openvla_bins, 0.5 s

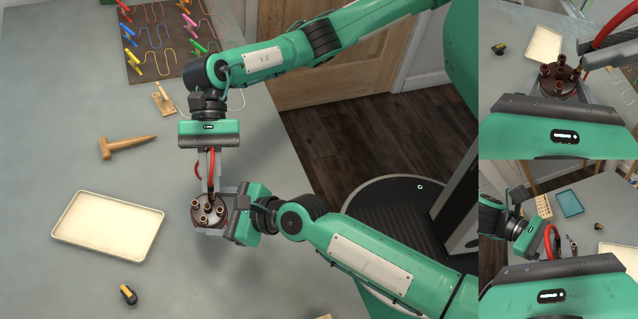R -52 49 817, 4 100 -7, -100 3 -4, 11. L -59 103 882, -80 2 59, 27 -87 40, 73. Camera 875, 1 -63 -78

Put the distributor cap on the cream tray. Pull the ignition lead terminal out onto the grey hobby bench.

105 123 138 147 145 144 19 120 159 111 109 132 132 160
